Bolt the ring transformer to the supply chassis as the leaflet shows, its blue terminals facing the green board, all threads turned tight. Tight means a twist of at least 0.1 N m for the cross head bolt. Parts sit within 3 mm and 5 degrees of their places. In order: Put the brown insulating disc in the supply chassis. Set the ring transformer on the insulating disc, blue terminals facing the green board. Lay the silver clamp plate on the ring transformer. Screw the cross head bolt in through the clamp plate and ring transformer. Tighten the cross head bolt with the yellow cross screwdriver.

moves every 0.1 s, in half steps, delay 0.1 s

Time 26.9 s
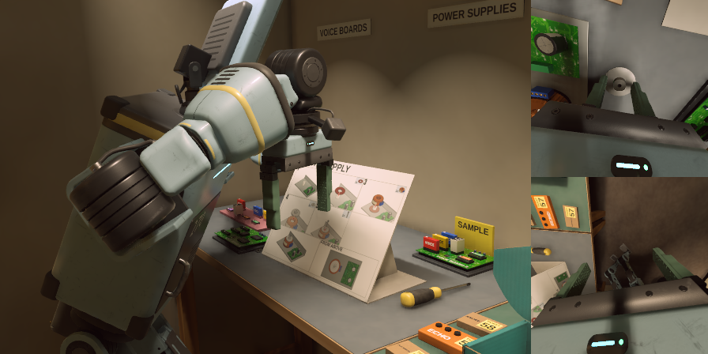C511 R512557451500600500432500427110e456538411 L528627665499600500413499450042e461560700

L500500500500500500467
hold
hold
hold
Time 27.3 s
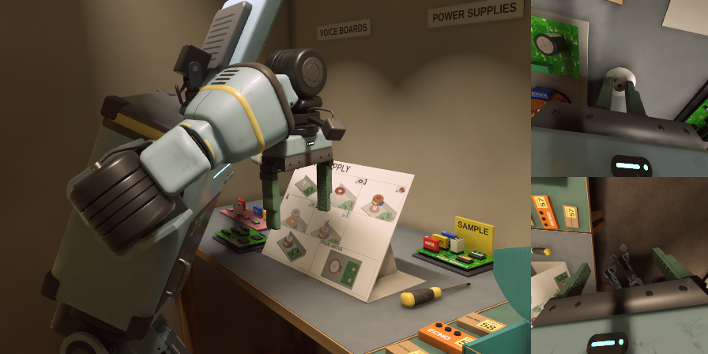C511 R512557451500600500432500427110e456538411 L528627665499600500413499450021e461560700

hold
hold
L500478500
L500454500500502500500
L504436506500506500500e494506500
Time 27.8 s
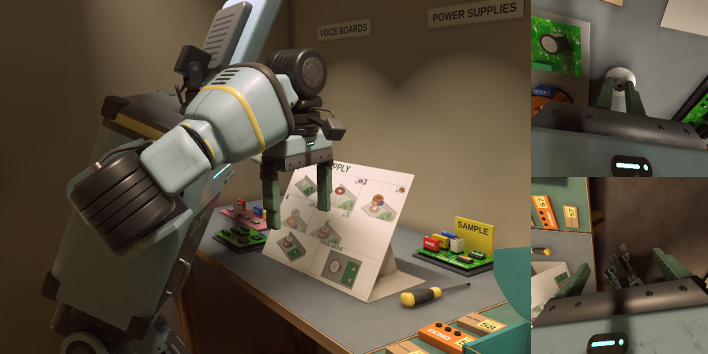C511 R512557451500600500432500427110e456538411 L528624665500600500413500450021e460560700

L513428516500512500500e502504501
L533432541500528500500e515498500
L551448566500546500500
L560480576500554500500
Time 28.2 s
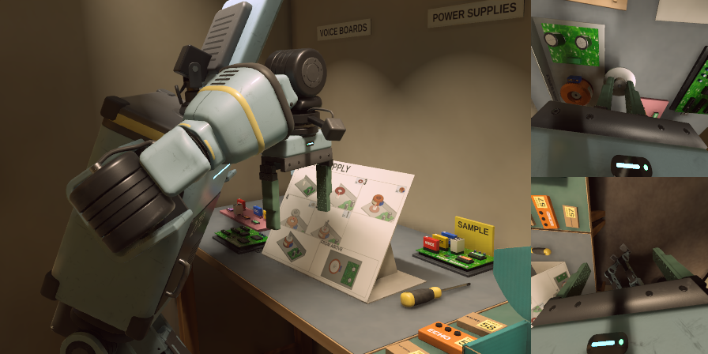C511 R512557451500600500432500427110e456538411 L533609671500600500407500464021e461560700

L556514572501552498500
L541526553501538498500
L525524534503524499500
L511514515503512499500
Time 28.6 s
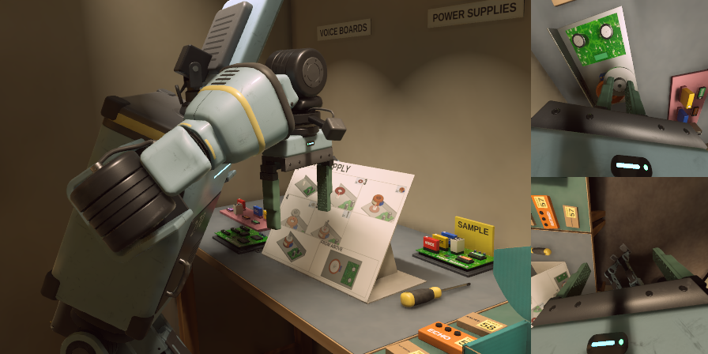C511 R512557451500600500432500427110e456538411 L543611685499600499400499496021e467558699

L504506506
hold
hold
hold
L501500520
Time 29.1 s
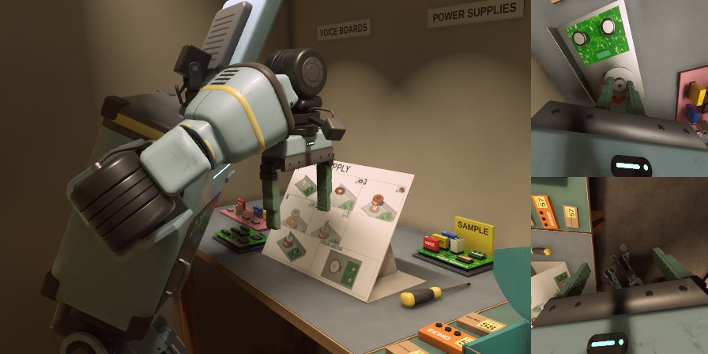C511 R512557451500600500432500427110e456538411 L544612686500600500400500500021e468557699

L499502540
L499510547
L501516541
L501518524
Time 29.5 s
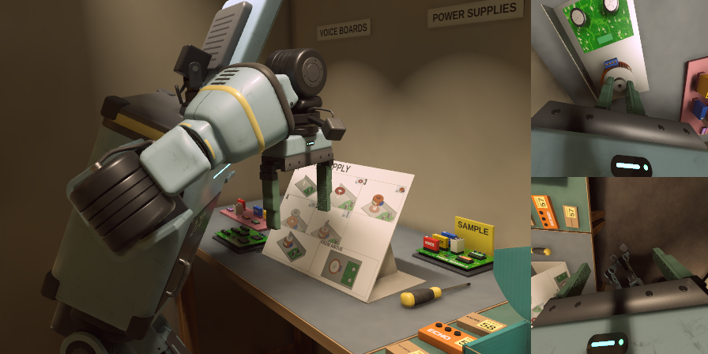C511 R512557451500600500432500427110e456538411 L544614694499600500400499500021e468558699

L502516507
L500516500
L500514500
L500508500
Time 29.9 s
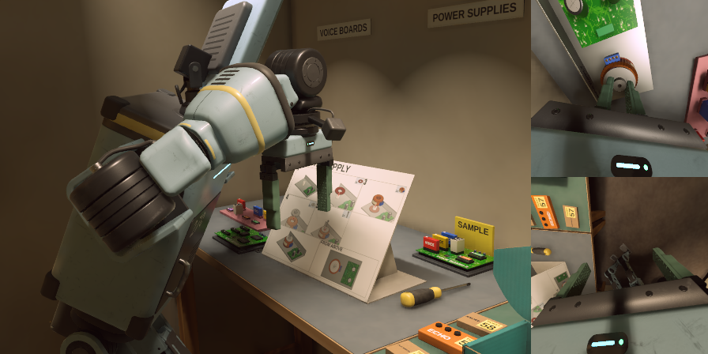C511 R512557451500600500432500427110e456538411 L544617696499600500400499500021e468558699

hold
hold
L500502500500500500510
hold
hold
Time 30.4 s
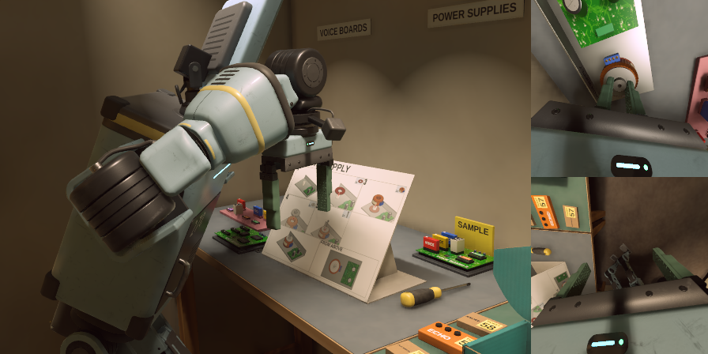C511 R512557451500600500432500427110e456538411 L544618696499600500400499500026e468558699

hold
L501488498
L504468495
L519458475500496500495
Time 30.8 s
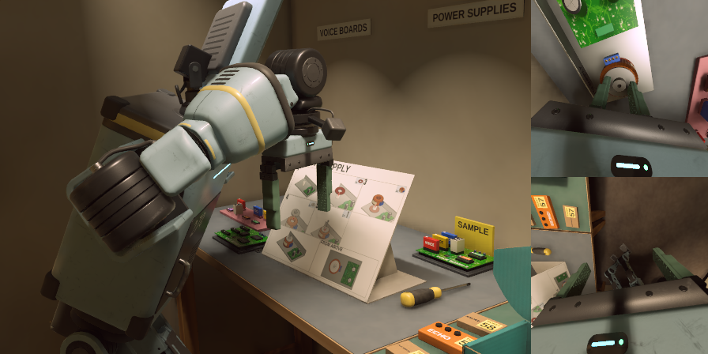C511 R512557451500600500432500427110e456538411 L544617696499600500400499500031e468557699

L542462443500490500500
L560472420500486500500
L568486409500484500500
L572496406500482500500e587478476
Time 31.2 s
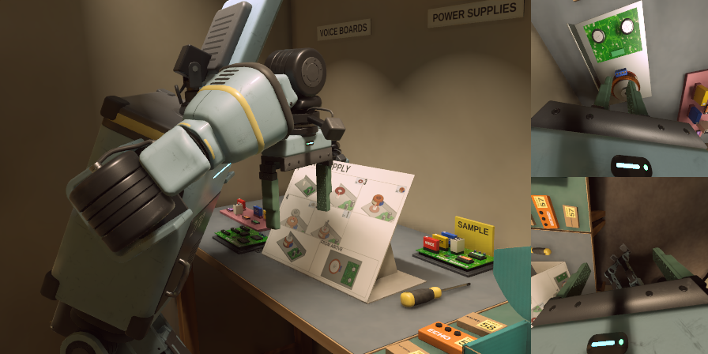C511 R512557451500600500432500427110e456538411 L552609685500600500400500493026e476555698

L572502406500484500500e590472469
L571506408500484500500
L564512414500484500500
L551512432498488499500
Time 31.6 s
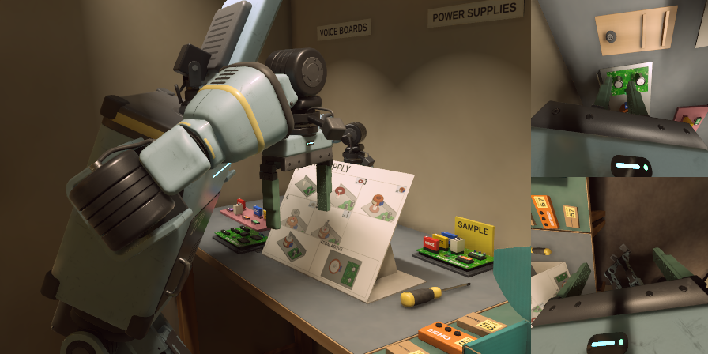C511 R512557451500600500432500427110e456538411 L567610665500600500402500481026e496550691

L536510452498492499500
L519506473
L508502490
L503500499
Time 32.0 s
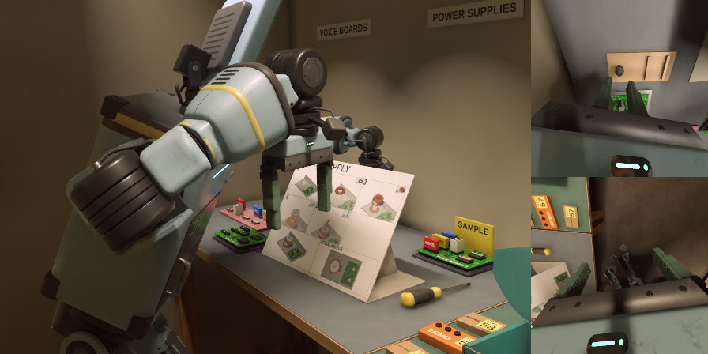C511 R512557451500600500432500427110e456538411 L576612654499600500403499474026e506549684

hold
hold
L498520499
L498538499501498498500
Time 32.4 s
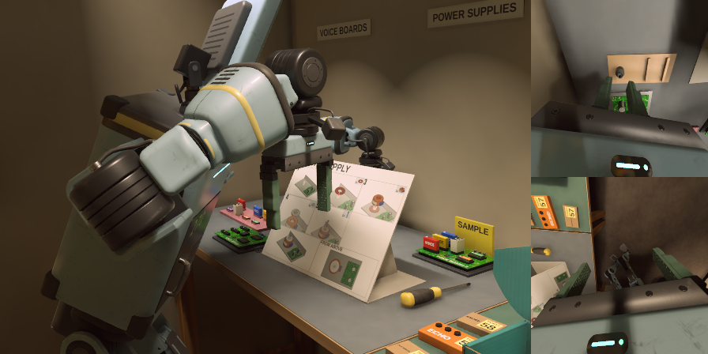C511 R512557451500600500432500427110e456538411 L576612654500600500403500475026e506549684

L497544501
L500536500500500500500
L500522500
L500508500
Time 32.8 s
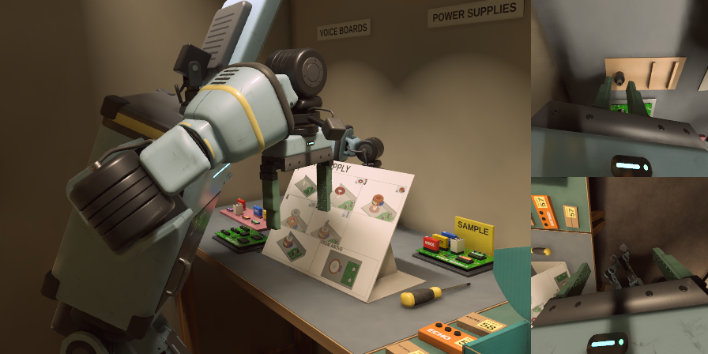C511 R512557451500600500432500427110e456538411 L576621653500600500403500474026e507552684

hold
hold
L500502500500500500474
hold
hold
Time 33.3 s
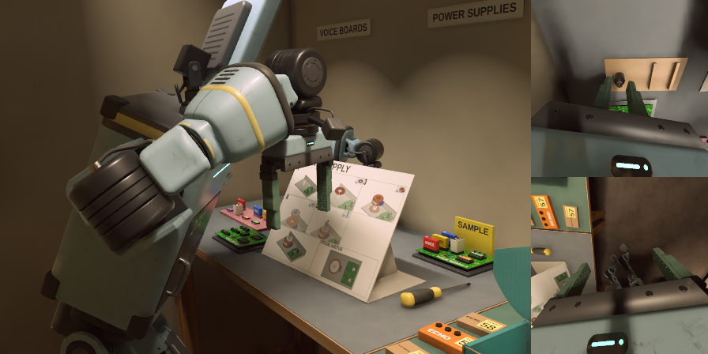C511 R512557451500600500432500427110e456538411 L576621654500600500403500474025e507552684

hold
hold
hold
L500486500
L500472500
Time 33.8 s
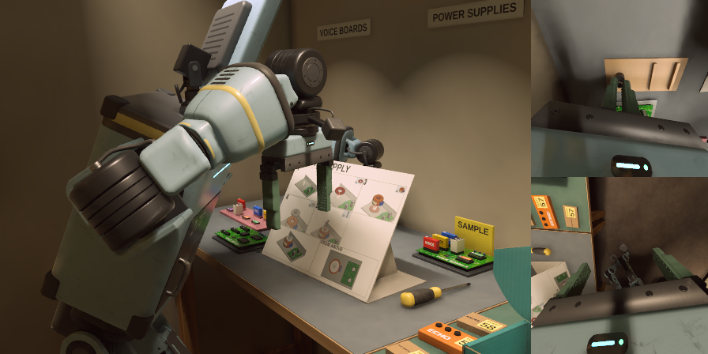C511 R512557451500600500432500427110e456538411 L576621654500600500403500474009e507552684

L500466500e500484500
L497464501
L493458508500494500500
L483450521500488500500
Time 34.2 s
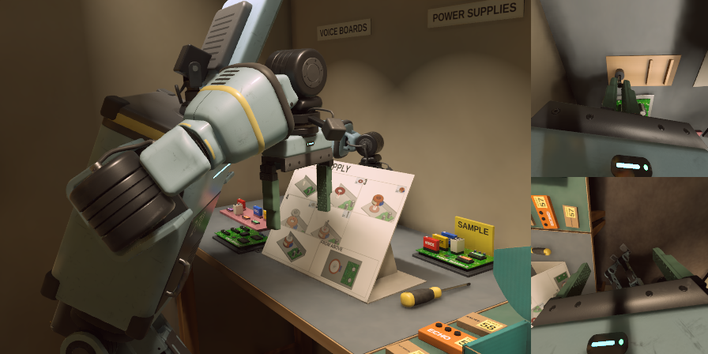C511 R512557451500600500432500427110e456538411 L576615654500600500403500474009e506549685

L464452546500476500500
L448458572500462500500
L437476587499454502500
L432492589499452502500
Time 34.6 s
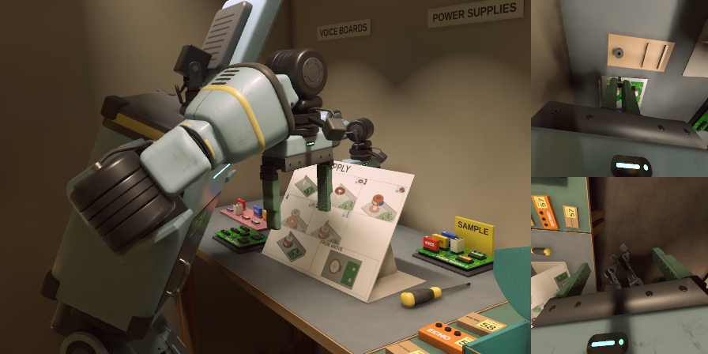C511 R512557451500600500432500427110e456538411 L569605663501600500410501457009e496549690

L432500589500452500500
L434502590500452500500
L439504583499454502500
L445506573501460503500
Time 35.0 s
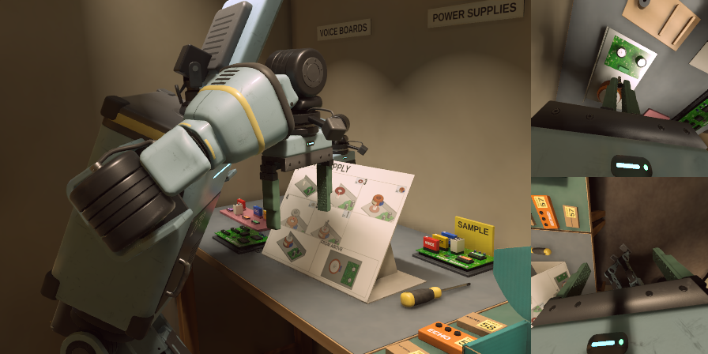C511 R512557451500600500432500427110e456538411 L554604682501600500431500428009e478554697

L459506555502470501500
L475506535500482500500
L489502517500492500500
hold
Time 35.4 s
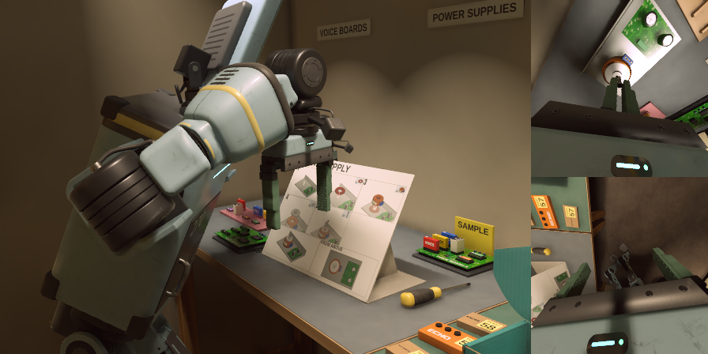C511 R512557451500600500432500427110e456538411 L545605695500600500449500414009e468557699

L500500500
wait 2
L500502500
L500506500
L499510502
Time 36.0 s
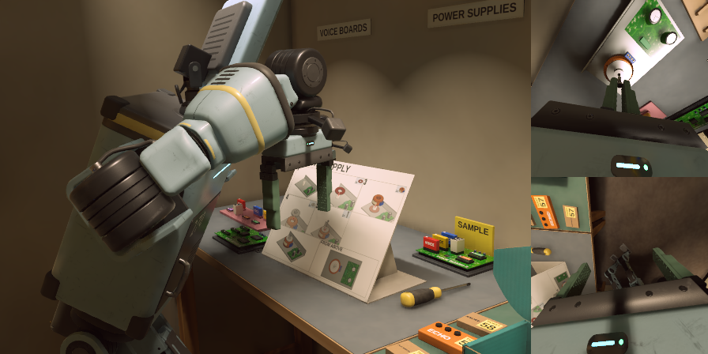C511 R512557451500600500432500427110e456538411 L544605695500600500450500413009e468557699

L499512502
L499512502
L497510501
L497508501
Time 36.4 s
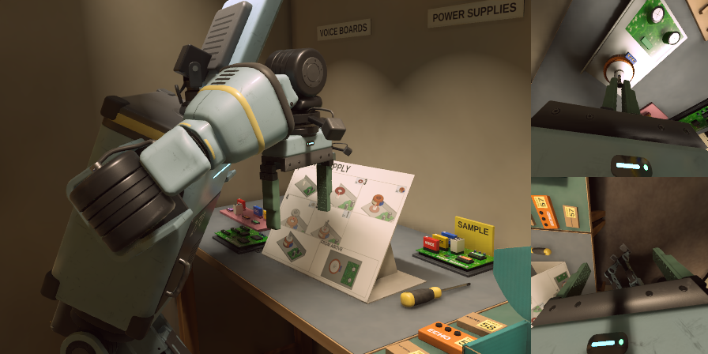C511 R512557451500600500432500427110e456538411 L544608696500600500450500413009e467557699

L500508500
L500508500
L500508500
L500508500e503506499
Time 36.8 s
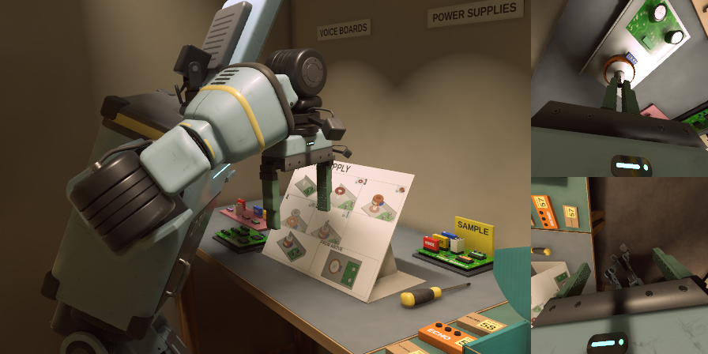C511 R512557451500600500432500427110e456538411 L544609696500600500450500413009e467557699

L500508500e503506497
L500510500e498506499
L500510500
L500512500
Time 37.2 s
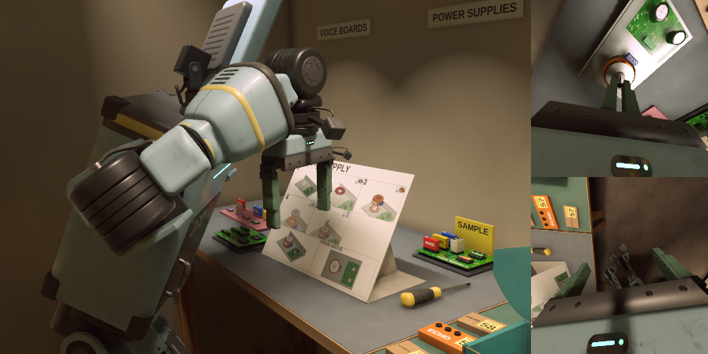C511 R512557451500600500432500427110e456538411 L544611696500600500450500413009e467558699

L500510500
L500510500
L500510500
L500510500
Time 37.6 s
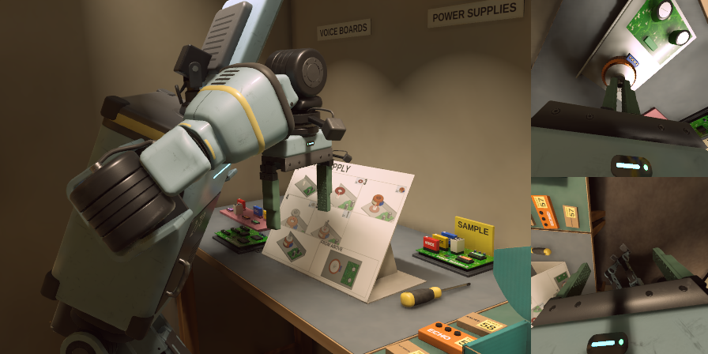C511 R512557451500600500432500427110e456538411 L544614696500600500450500413009e467559699

L500508500
L500506500
L500506500
L500506500
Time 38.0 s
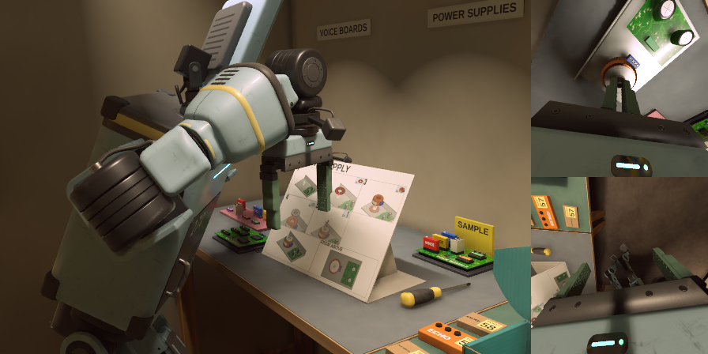C511 R512557451500600500432500427110e456538411 L544615696500600500450500413009e467559699

L500504500
L500500500
hold
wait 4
L500500500500544500500
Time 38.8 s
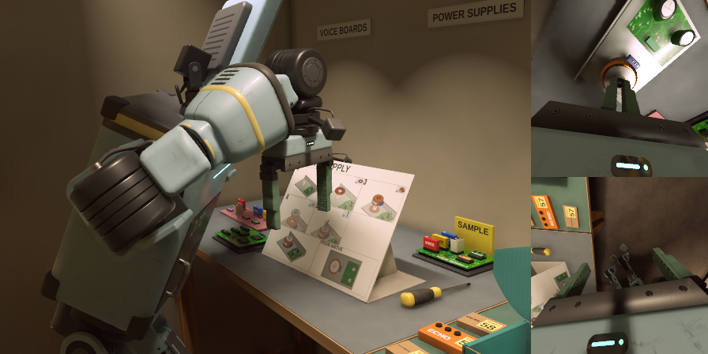C511 R512557451500600500432500427110e456538411 L544616696500600500450500413009e467559699

L500500500500588500500
L500500500500606500500
L500500500503608499500
L500500500503608499500
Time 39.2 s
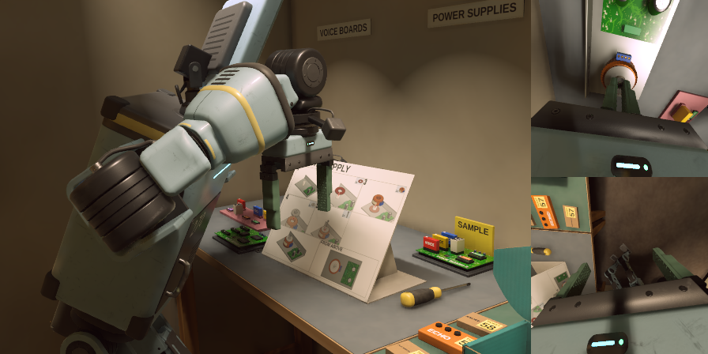C511 R512557451500600500432500427110e456538411 L544616696500600500409500459009e467558699

L500500500500608500500e501502498
L500500500500608500500
L500500500501608498500
L500500500501610498500
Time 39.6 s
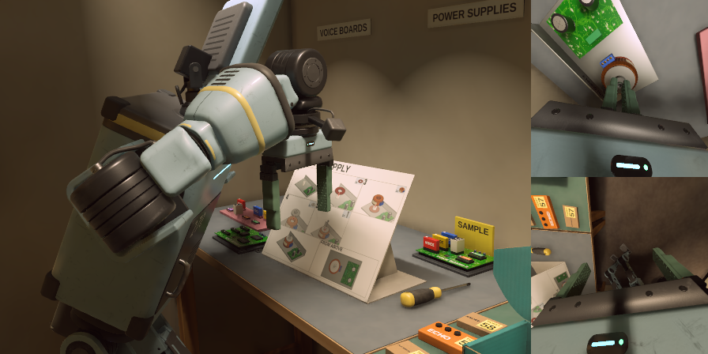C511 R512557451500600500432500427110e456538411 L544616696500600500407500537009e467558699

L500500500500610500500e501502498
L500500500500608500500
L500500500501610498500
L500500500501610498500
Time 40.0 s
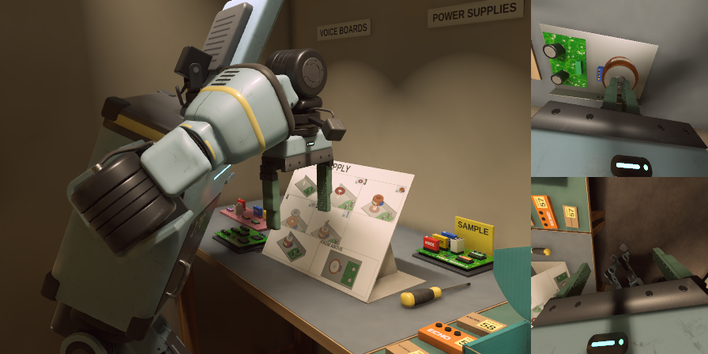C511 R512557451500600500432500427110e456538411 L544616696500600500463500593009e468558699

L500500500501610498500
Re501500498 L500500500500608500500e500506500
L500500500500610500500
L500500500501610498500
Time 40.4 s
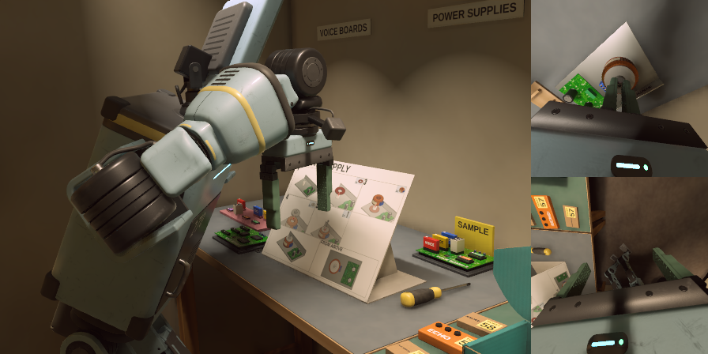C511 R512557451500600500432500427110e456538411 L544616696499600500541500591009e468558699

L500500500501610498500
L499500502501610498500
L499500502501608498500
L500500500501608498500e499504497
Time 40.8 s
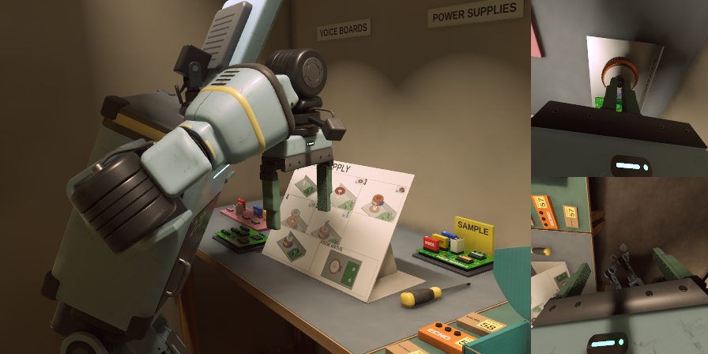C511 R512557451500600500432500427110e456538411 L544616696500600500595500533009e467558699

L500500500500610500500
L500500500500610500500
L500500500501610498500
L500500500501610498500
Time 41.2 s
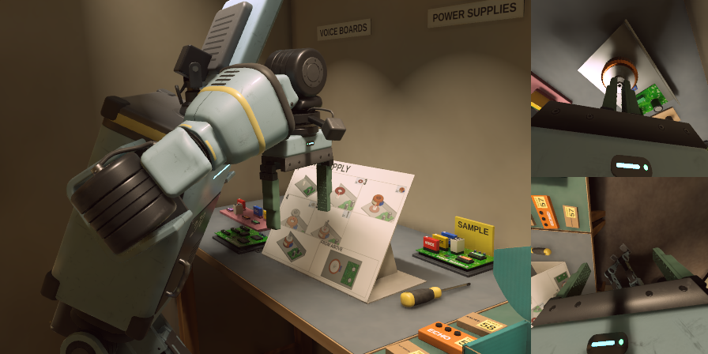C511 R512557451500600500432500427110e457539411 L544616696500600500589501454009e468558699

L500500500501610498500e501504498
L500500500501610498500
L500500500501600498500
L500500500501564498500
